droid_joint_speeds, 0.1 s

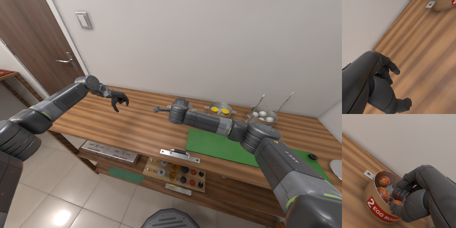R joints 70 25 -77 94 8 -85 83, 626 -109 85, 40 -12 -91, 87 -25 42, 18, tips 15 31 124, 21 64 125, 4 63 125, -12 64 122, -27 66 110. L joints 85 34 -77 55 95 -58 -25, 671 227 98, 0 0 -100, -76 65 0, 35, tips 15 -12 124, 15 -81 125, 6 -43 74, -10 -40 66, -21 -39 60. Torso joints 264. Base. Head -6 39. Camera 111 -8 539, 73 -8 -68, -10 -99 1

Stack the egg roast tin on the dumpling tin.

[-0.21, -0.01, -0.07, -0.13, -0.21, 0.17, 0.12, 0.81, 0.000, 0.000, 0.000, 0.000, 0.000, 0.000, 0.000, 0.000, 0.000, 0.000, 0.000, 0.000, 0.000, 0.000, 0.000, 0.00, 0.00, 0.00, -0.01, 0.00, 0.00, 0.00, 0.63, 0.000, 0.000, 0.000, 0.000, 0.000, 0.000, 0.000, 0.000, 0.000, 0.000, 0.000, 0.000, 0.000, 0.000, 0.000, 0.000, 0.000, 0.000, 0.00, 0.00, 0.00]
